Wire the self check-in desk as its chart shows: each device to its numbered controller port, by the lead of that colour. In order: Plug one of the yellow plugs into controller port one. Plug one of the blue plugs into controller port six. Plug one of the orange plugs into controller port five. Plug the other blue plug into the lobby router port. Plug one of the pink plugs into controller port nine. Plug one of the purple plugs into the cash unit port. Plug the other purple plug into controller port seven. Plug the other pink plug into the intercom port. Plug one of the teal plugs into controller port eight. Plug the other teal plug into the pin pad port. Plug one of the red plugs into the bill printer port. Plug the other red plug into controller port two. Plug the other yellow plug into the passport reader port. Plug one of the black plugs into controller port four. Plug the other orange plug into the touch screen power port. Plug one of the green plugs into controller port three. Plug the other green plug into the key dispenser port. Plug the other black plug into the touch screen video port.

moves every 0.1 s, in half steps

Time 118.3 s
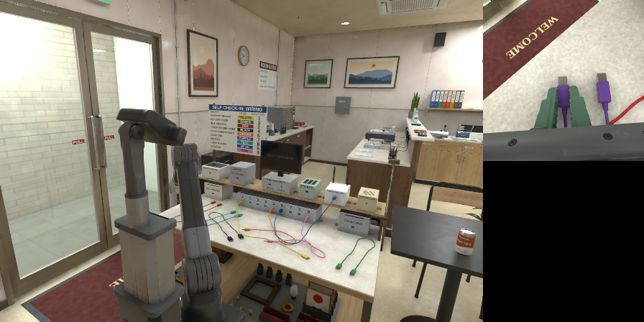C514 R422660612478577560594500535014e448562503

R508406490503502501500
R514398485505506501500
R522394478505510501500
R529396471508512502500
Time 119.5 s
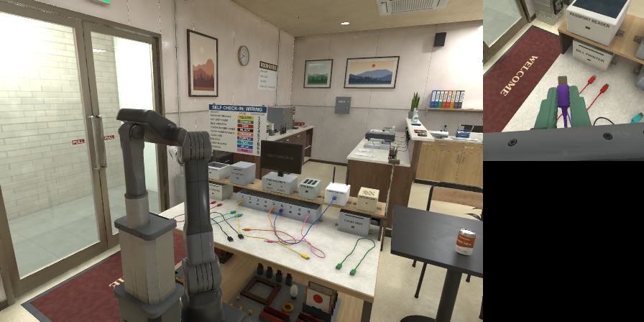C514 R441595593494564577600500508014e465544461

R539400463510516501500
R539398463510516501500
R539398463511516498500
R539398463511516498500
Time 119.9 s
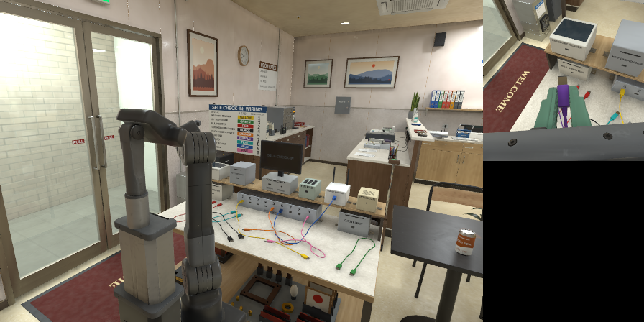C514 R450573585504558582600500496014e470543450

R539400463509516499500
R539400463509516499500
R539400463511516498500
R539398463511516498500
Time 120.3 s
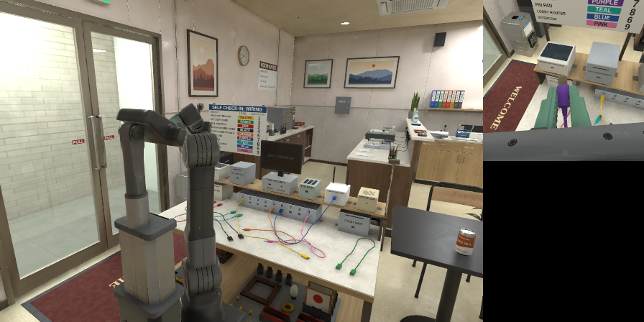C514 R458551577514552585599500484014e473543442

R540400462511516498500
R540400462511516498500
R540398462510516497500
R539400463510516497500
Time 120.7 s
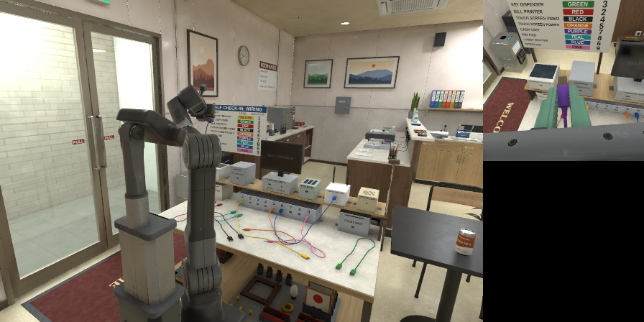C514 R466529568524545586596500473014e474543440

R539400463510514497500
R539400463510514497500
R539400463510516497500
R539400463510516497500
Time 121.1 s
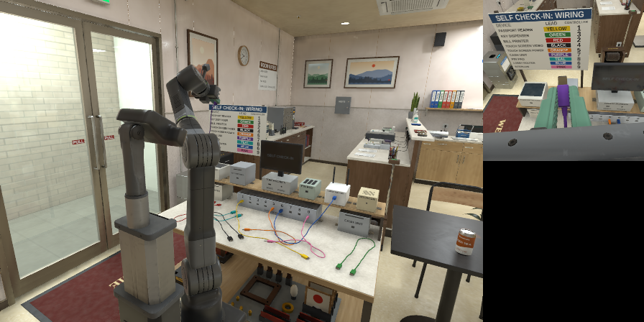C514 R475508560535539585593500462014e473543442

R539400460510516497500
R539402463509516495500
R534412468509514495500
R529430474507512496500
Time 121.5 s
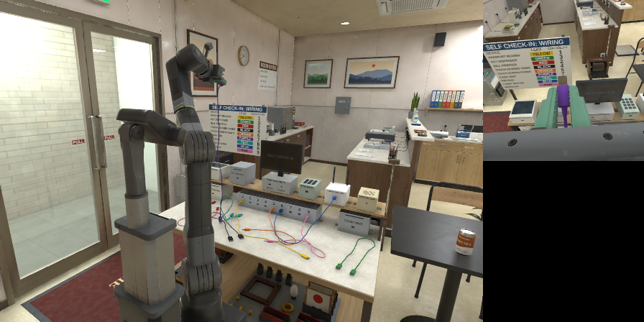C514 R482488553545532583588500453014e469543452

R518460483505508497500
R506486494
hold
hold
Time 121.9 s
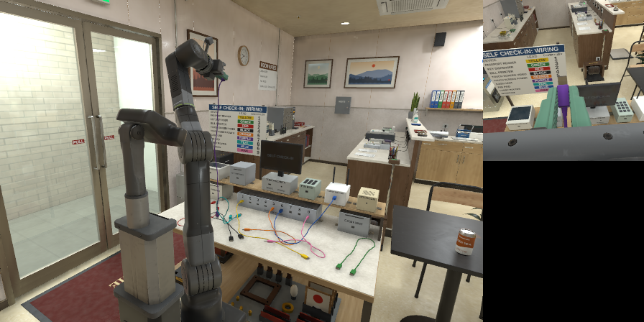C514 R483485551547531583587500451014e467543456

hold
hold
hold
R503500501
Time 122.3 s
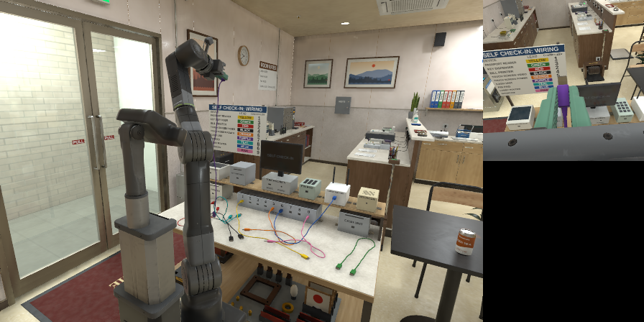C514 R483485551547531583587500451014e467543456

hold
hold
hold
hold
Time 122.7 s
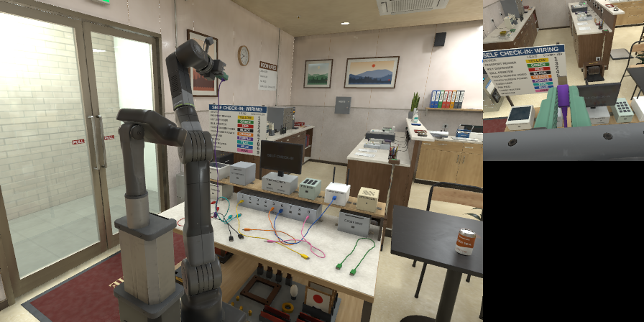C514 R484485552547531583587500451014e467543456

hold
hold
hold
hold
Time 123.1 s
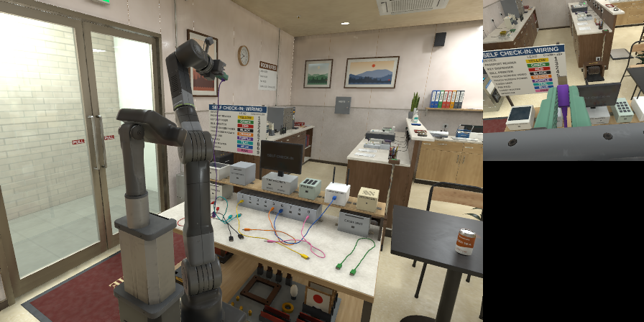C514 R483485552547531583587500451014e467543456

hold
hold
hold
hold
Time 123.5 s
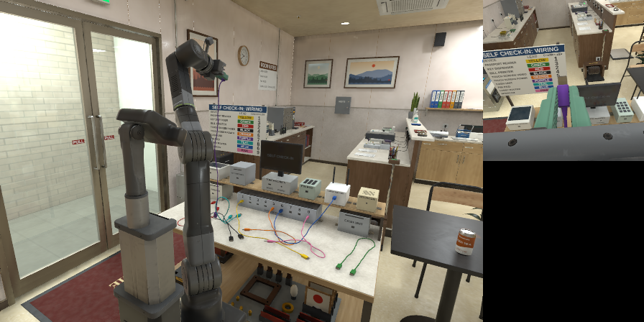C514 R483485552547531583587500451014e467543456

hold
hold
hold
hold
R525498487
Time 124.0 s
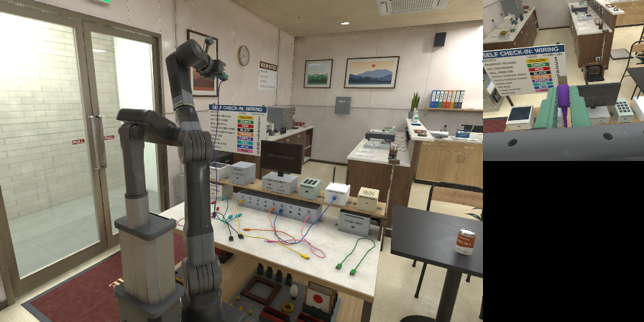C514 R483485552547531583587500451014e467543456

R553498476500502500500
R578496463
R588494457500504500500
R595492453
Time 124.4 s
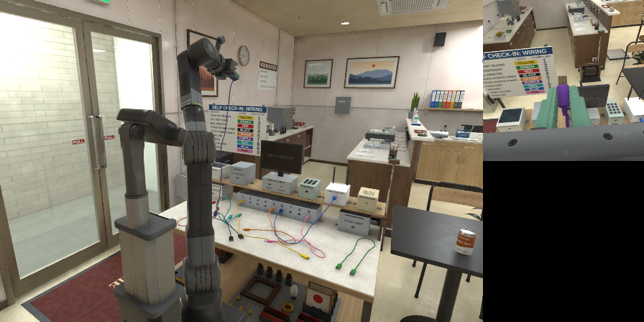C514 R498484545548530582586500449014e471543448

R596494455498504501500
R598494454500506500500
R595494456500506500500
R582494461
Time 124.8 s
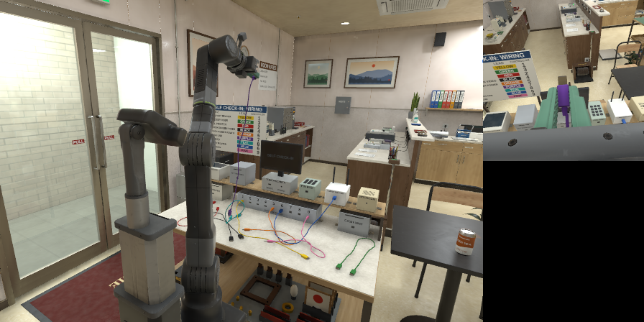C514 R519483535550531581585500447014e471543444

R566496470500504500500
R538498482
hold
hold
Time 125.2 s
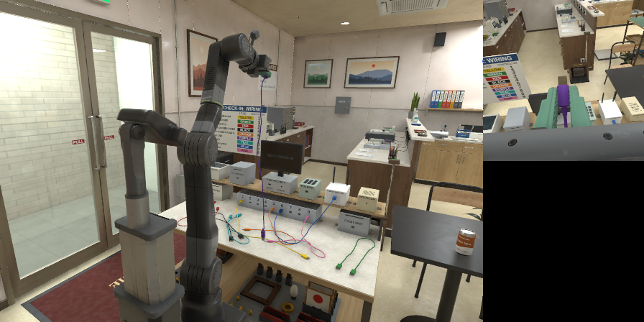C514 R528482531552531580584500446014e471543445

hold
hold
hold
hold
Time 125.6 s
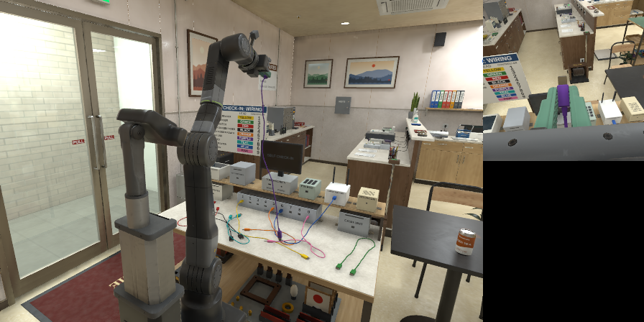C514 R528482531552531580584500445014e471543445

R499500503
hold
hold
hold
